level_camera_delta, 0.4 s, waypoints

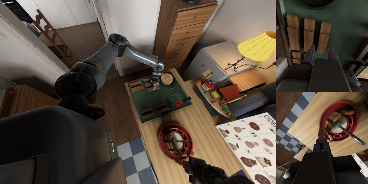R 252 598 -129, -1 100 0, 21 0 98, 11. L 136 757 431, 0 100 0, 34 0 -94, 47. Base. Camera 824, 0 90 44, 100 0 0

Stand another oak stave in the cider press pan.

R550513507500444499489 L500500500500500500500 B500500500
